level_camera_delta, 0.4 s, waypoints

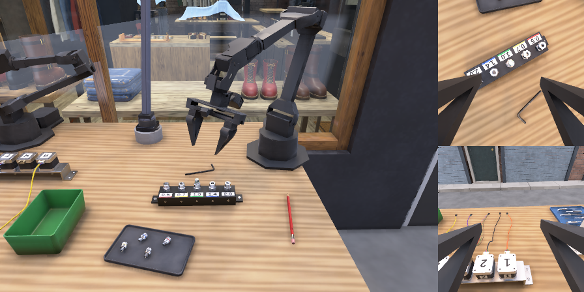R -773 266 706, 0 28 -96, -100 -4 -1, 66. L -30 329 599, -24 94 -24, -85 -9 51, 66. Camera 476, 0 48 88, 100 -1 0

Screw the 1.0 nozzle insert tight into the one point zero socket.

done
